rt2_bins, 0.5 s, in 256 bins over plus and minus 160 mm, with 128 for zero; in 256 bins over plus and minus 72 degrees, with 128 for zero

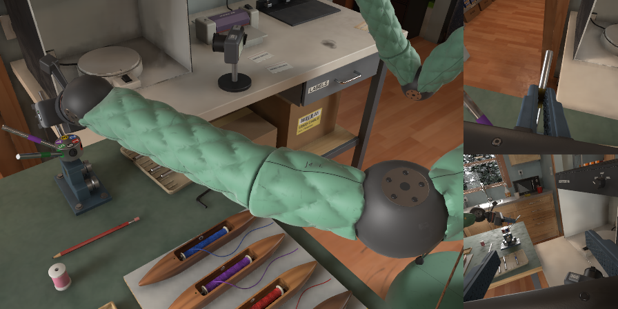R 642 -461 323, 93 36 -7, 36 -93 2, 110. L 1160 -40 164, 62 -60 -51, -75 -65 -15, 9. Camera 807 681 643, -2 -77 -64, -100 2 0

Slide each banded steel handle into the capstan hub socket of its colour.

0 128 128 128 128 128 128 0 126 131 126 128 128 128 255
